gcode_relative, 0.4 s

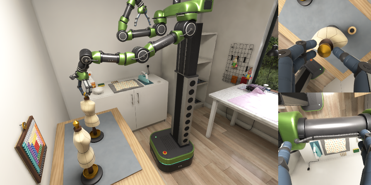R 253 -229 1625, 0 0 -100, 100 0 0, 126, tips 0 -75 146, 12 74 147, -12 74 147. L 829 279 1229, 2 23 -97, 67 -73 -16, 30, tips 0 24 145, 12 -23 146, -12 -23 146. Base. Camera 707 1148 1599, -24 -87 -43, -96 29 -5

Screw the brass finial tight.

T2 G91 G1 X0.6 Y0.0 Z0.5 A-1.1 B0.0 C4.5 S31.1
